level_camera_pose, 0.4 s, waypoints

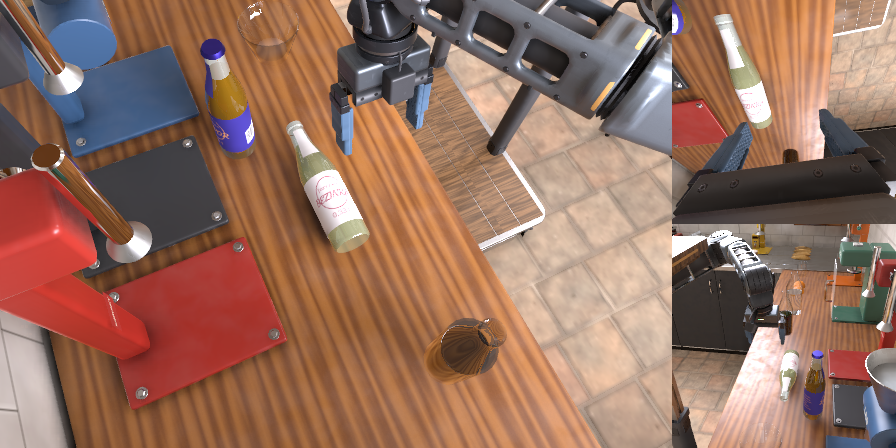R 75 551 374, 6 97 -22, 90 4 43, 94. Camera 706, 3 92 40, 100 -3 0
R519638344506597478590504543094

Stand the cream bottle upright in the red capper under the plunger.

R498652340519589459590501543094
